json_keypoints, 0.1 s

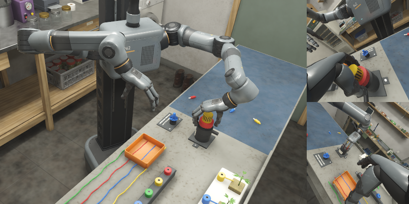R 495 -200 234, 0 0 -100, 71 70 0, 96, tips 17 -13 122, 29 106 123, 6 107 125, -18 107 121. L 589 77 104, 0 -2 -100, 69 72 -1, 64, tips 17 -6 124, 27 -87 125, 6 -87 124, -16 -87 121. Base. Camera 1234 -654 887, -65 46 -60, 51 86 10
{"right": {"points": [495.3, -199.4, 353.5, 453.7, -240.5, 233.7, 536.1, -158.8, 233.3], "thumb": [16.8, -12.7, 121.9], "index": [29.1, 106.0, 123.5], "middle": [5.6, 107.0, 124.6], "ring": [-18.0, 106.8, 121.1]}, "left": {"points": [588.8, 79.4, 224.3, 618.1, 107.6, 103.8, 559.9, 46.7, 104.8], "thumb": [17.0, -6.1, 123.7], "index": [27.2, -86.8, 124.6], "middle": [5.6, -87.0, 124.3], "ring": [-16.2, -87.4, 121.3]}, "base": [0.0, 0.0, 0.000]}

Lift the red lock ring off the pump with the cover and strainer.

{"right": {"points": [494.9, -199.8, 353.7, 453.3, -240.8, 233.9, 535.6, -159.1, 233.5]}, "left": {"points": [588.5, 76.2, 226.1, 621.6, 102.0, 106.0, 555.0, 50.3, 106.3], "thumb": [17.1, -6.2, 123.8], "index": [27.4, -86.6, 124.7], "middle": [5.6, -87.8, 124.1], "ring": [-16.2, -87.6, 121.3]}, "base": [-0.1, 0.0, -0.001]}
